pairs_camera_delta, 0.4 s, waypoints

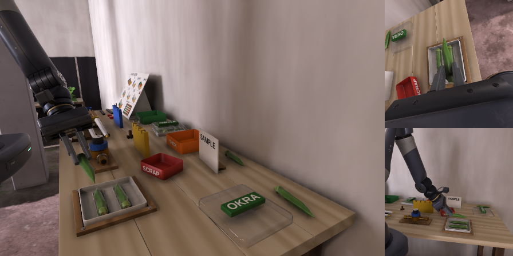R -266 70 560, 50 84 -23, -80 34 -50, 17. Base. Camera 329, -2 -96 -27

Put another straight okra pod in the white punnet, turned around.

position x=-1 y=+38 z=+5 rotation rx=+0.3 ry=+8.1 rz=+2.3 grip=-3
